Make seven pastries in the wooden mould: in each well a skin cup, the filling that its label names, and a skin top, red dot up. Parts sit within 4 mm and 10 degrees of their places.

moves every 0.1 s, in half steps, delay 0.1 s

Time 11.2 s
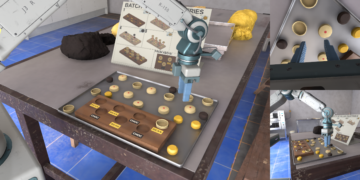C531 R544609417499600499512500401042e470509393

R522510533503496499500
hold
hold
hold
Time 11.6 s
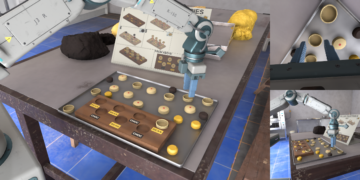C531 R549611425499600500515500401042e475518395

hold
R500514500
R501526498
R501532498
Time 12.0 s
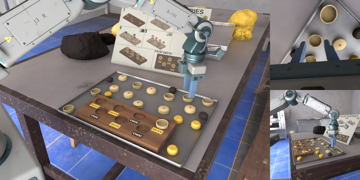C531 R549612425499600501515501401042e475518395

R500524500
R500514500
R500506500
hold
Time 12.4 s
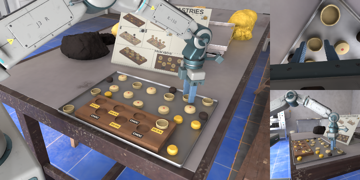C531 R549617425499600501515501401042e476521396

R499500502500500500497
R499500502500500500496
hold
R501500498500500500497
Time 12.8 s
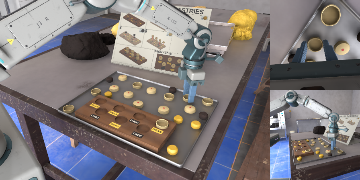C531 R549617425499600501515501401038e476521396

hold
hold
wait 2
R498484499
R494470500e485482506
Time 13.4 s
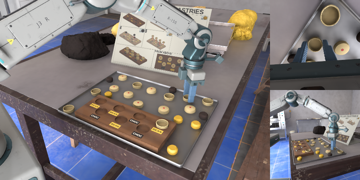C531 R550617425499600501515501401036e476521396

R469462498e468458508
R439470494e452436505
R413476489
R399480486
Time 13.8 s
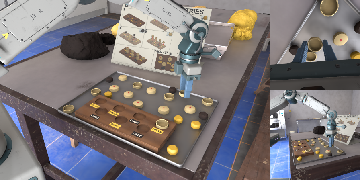C531 R543611425499600501515501401036e470513397

R393486486
R393488486
R393490484
R393492484
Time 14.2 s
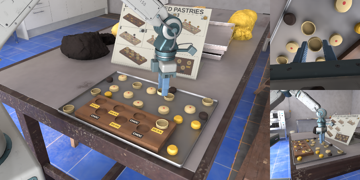C531 R522608422499600501515501401036e457498396

R393494486
R394496487
R394498487
R393500484
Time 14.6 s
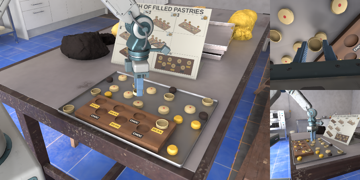C531 R501607420499600501515501401036e444487393

R393502484
R399504486
R413508489
R433510492
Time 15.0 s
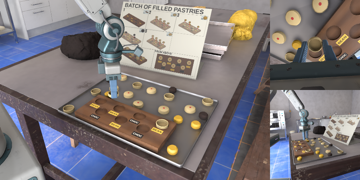C531 R479607418499600501515501401036e433480389

R463506496
R488502498
hold
hold
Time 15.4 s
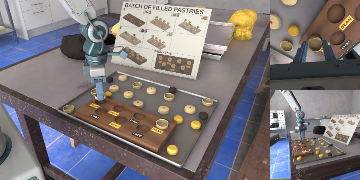C531 R470608417499600501515501401036e429478388

R500500500
R500506500
R499518502
R499524502
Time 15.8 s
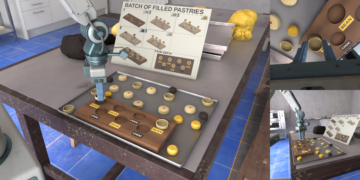C531 R470609417499600501515501401036e429478388

R499522502
R500514500
R500508500
R500504500498500499507
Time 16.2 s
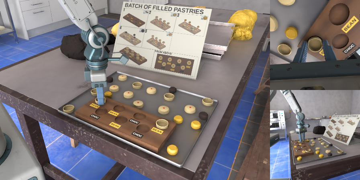C531 R470613417499600500515501401036e431481390

hold
hold
hold
R501490498
R500476500
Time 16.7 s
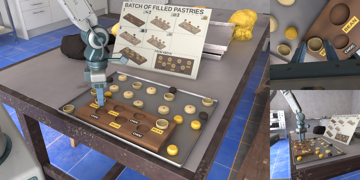C531 R470614417499600500515500401043e431481391

R495468513502498501500
R484474539
R475486566500496500500
R468498582498494499500
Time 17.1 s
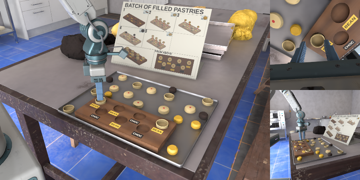C531 R469609420499600501516501401043e428479389

R469508578500494500500e472524543
R474518563500494500500e480526540
R484518541
R494510519
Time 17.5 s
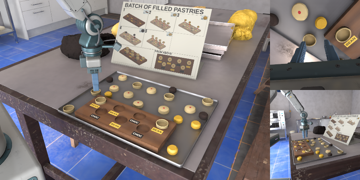C531 R463610435499600500520500402043e423483397

hold
hold
hold
R500514500
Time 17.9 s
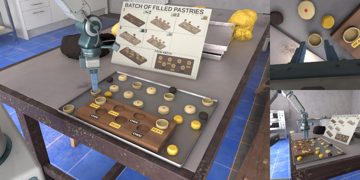C531 R463611437499600500520500402043e423485399

R500526500
R500532500
R502524501
R500514500
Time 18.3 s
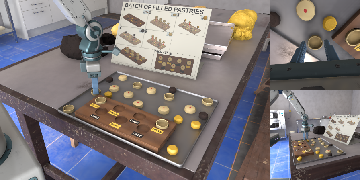C531 R463616438499600500520500402043e424487401

R500506500
hold
hold
R500500500500500500497
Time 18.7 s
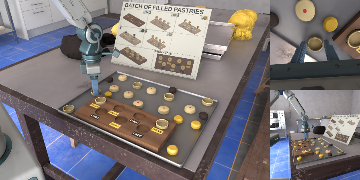C531 R463617438499600500520500402043e425488402

R500500500500500500496
hold
R500500500500500500497
hold
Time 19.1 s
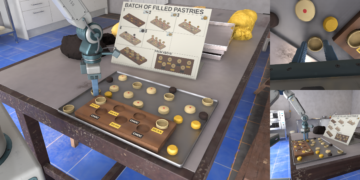C531 R463617438499600500520500402037e425488402

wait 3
R501480498
R502462494500498500500
R510450472502492501500
R518454443500486500500
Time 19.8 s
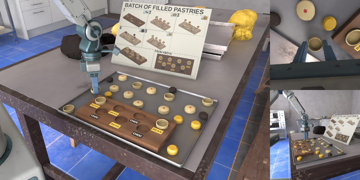C531 R463613437499600500521500402036e424486400

R528464412500480500500
R529476396500476500500
R532490388500474500500
R531500392500474500500
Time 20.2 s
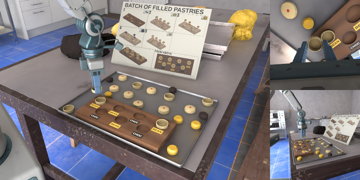C531 R467606422499600500533501406036e426478388

R526512412498478499500
R520520435498482499500
R510516463500488500500
hold
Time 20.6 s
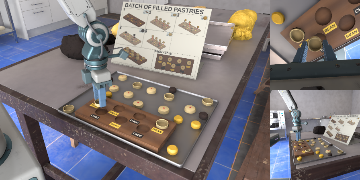C531 R472608403500600500547500412036e432475379

hold
hold
hold
R500512500
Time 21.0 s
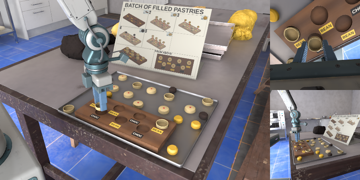C531 R472609402499600501550501413036e434475378

R500522500
R500526500
R500518500
R498510499
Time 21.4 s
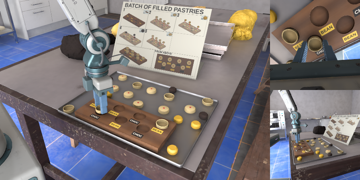C531 R472612402499600500549501413036e436476380

R500506500500500500506
hold
hold
hold
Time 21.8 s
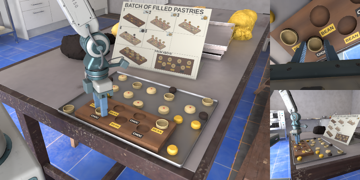C531 R472614402499600500549501413042e437477381

R500496500
R500480500
R503464503
R516466527500496500500
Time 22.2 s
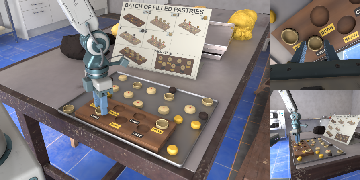C531 R472611402499600500549501413042e436477381

R532480553500490500500
R547492578498484499500
R553496586500482500500e517532550
R555500591500480500500e522538552
